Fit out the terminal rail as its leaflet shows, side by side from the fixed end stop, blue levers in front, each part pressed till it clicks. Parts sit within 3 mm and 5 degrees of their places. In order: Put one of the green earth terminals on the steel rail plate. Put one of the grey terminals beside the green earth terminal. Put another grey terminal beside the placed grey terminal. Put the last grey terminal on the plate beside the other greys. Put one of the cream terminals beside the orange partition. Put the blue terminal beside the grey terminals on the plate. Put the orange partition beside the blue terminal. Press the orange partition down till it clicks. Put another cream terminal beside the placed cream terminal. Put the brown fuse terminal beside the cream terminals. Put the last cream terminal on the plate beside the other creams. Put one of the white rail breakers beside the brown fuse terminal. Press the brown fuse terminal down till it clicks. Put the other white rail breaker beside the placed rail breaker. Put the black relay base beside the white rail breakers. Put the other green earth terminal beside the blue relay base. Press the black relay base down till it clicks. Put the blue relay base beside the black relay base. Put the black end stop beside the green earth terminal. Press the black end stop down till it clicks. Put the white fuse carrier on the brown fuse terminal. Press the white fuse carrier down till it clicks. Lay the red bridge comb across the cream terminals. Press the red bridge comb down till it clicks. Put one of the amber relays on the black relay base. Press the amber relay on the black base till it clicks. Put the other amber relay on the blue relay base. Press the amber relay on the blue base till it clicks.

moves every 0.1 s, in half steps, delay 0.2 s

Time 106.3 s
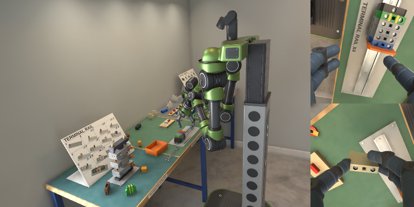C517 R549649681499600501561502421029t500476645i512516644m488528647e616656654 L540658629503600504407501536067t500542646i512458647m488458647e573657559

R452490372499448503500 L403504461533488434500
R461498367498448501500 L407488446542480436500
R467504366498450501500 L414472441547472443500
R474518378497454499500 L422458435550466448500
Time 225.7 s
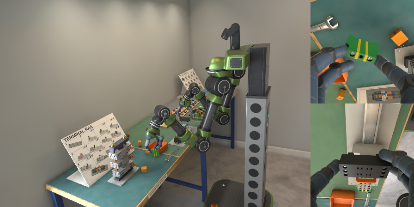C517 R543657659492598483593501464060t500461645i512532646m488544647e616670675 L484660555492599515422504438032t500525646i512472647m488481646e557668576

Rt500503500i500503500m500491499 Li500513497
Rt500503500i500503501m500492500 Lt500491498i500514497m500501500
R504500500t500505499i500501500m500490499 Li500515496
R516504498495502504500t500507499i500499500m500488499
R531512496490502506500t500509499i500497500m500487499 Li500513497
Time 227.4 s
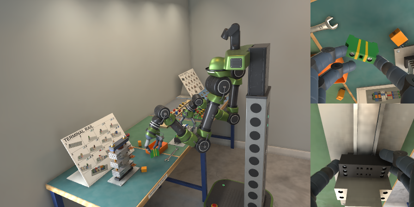C517 R546680657489597479593502463061t500460645i512533646m488544647e638674681 L484660555492599515422504438029t500524646i512472647m488484644e557668576

Rt500504500i500503500m500492500 Lt500493498m500499500
Rt500503500i500503500 Li500512497m500498500
Rt500502500i500501500m500496500 Lt500494498
Rt500501500i500498500m500499500 Lt500493498i500514496m500499500
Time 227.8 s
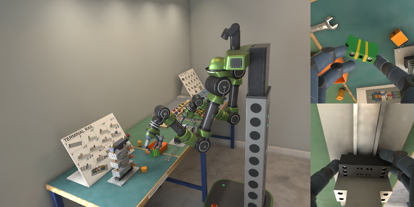C517 R546680657489597479593502463063t500460645i512535646m488544647e638674681 L484660555492599515422504438030t500524645i512471647m488482645e557668576

R503498501t500498500i500501500m500502500 Lt500491498i500515496m500501500
Rt500497500i500502500m500504500 Lt500489497i500517496m500503499
Rt500496500i500504500m500505500 Lt500488497
Rt500494500i500512500m500506500
Rm500502500 Lt500490497i500515496
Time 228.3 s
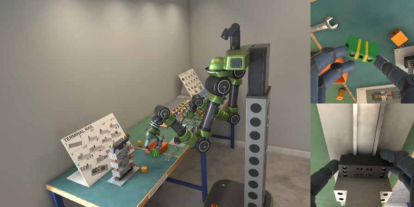C517 R546680657489597479593502463067t500457645i512535646m488547647e638674681 L484660555492599515422504438029t500524645i512472647m488484645e557668576

Rm500499500 Lt500492498i500514497m500499501
Ri500504500m500497500 Lt500493499m500498501
Rt500499500 Lt500494499i500513497
R504490498 Li500512497m500498500
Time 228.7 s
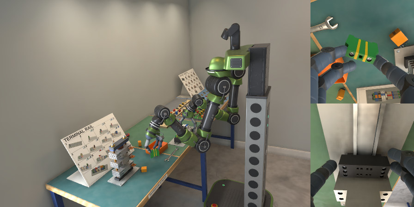C517 R546680657489597479593502463078t500452645i512546646m488549647e638674681 L484660555492599515422504438029t500524646i512471647m488484645e557668576

R507474497 Lt500495498i500511497m500497500
R514462492 Lt500496499i500510498m500497501
R526464485504502498500 Lt500495499
R538474476506502498500t500502500i500498500 Lt500492498i500513497m500501500
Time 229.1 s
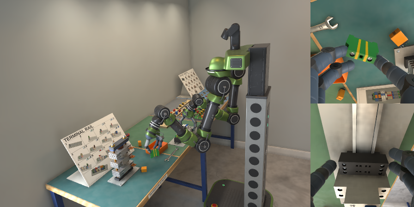C517 R547678657489597479593502463079t500452645i512547646m488548647e637674681 L484660555492599515422504438031t500525646i512472647m488481645e557668576

R548486469507502497500t500507500i500494500m500495500 Lt500489497i500514497m500503499
R546496470507502497500t500502500i500498500m500499500 Lt500490497
R538506476m500498500 Li500512497
R526516485506500498500 Lt500492498
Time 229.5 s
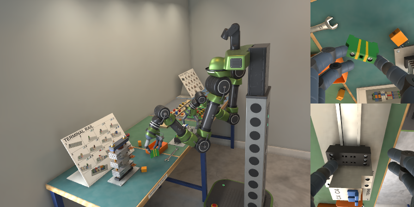C517 R554674652490598483592502462072t500456645i512544646m488545647e637674680 L484660555492599515422504438030t500524646i512472647m488482645e557668576

R518522492i500501500 Lt500493498m500499500
R514526496t500499500
R513530499 Li500512497
R511532500 Li500514496
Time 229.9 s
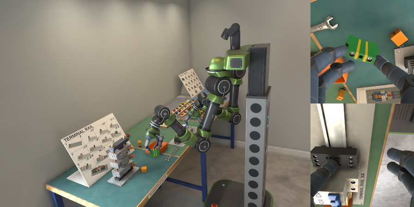C517 R557676650490598485592503462075t500453645i512545646m488545647e640675680 L484660555492599515422504438030t500524646i512471647m488482645e557668576

R509530501t500503501
Rt500505502 Lt500491498i500515496m500501500
Rt500506502 Lt500490497i500515496m500502499
Rt500508502 Lt500489497
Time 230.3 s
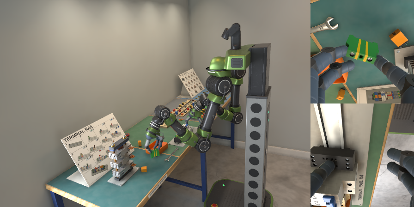C517 R558677650486598486592508462079t500449644i512545646m488545647e643675682 L484660554492598516422504438031t500525646i512472647m488482645e557668576

Rt500509502
Rt500510502 Lt500490497m500501500
R505530502t500510502
R507534501t500511502
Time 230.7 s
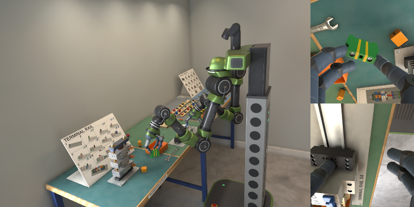C517 R558677650486598487592508462079t500449645i512545646m488545647e644675682 L484660554492598515422504438029t500524646i512472647m488484644e557668576

R507536501t500511502
Rt500512502
Li500514496
Rt500513501
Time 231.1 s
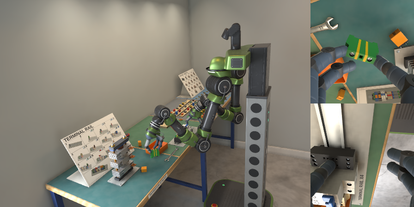C517 R558677650484598487592510462078t500450645i512545646m488545647e645675683 L484660554492598516422504438029t500524645i512472647m488484644e557668576

Rt500514501
Rt500515501 Lt500491498i500516496
R503524503
R499502503t500515501
R494482502t500516501
R496468502 Li500514497
